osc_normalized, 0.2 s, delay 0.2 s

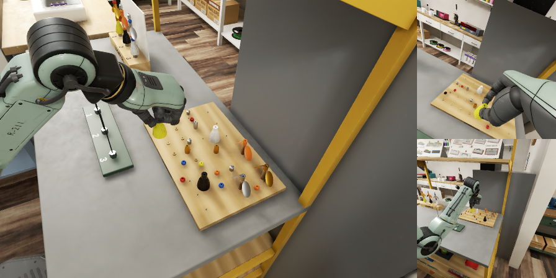R 615 -165 186, 10 23 -97, 98 -21 5, 0, tips 19 43 148, 22 70 150, 8 54 76, -13 51 67. Base. Camera 408 -552 570, 48 51 -72, 77 -64 6

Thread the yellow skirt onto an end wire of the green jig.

[-0.042, 0.279, 0.073, -0.001, 0.001, 0.063, 1.00, 0.000, 0.000, 0.000, 0.000, 0.000, 0.000, 0.000, 0.000, 0.000, 0.000, 0.000, 0.000, 0.000, 0.000, 0.000]
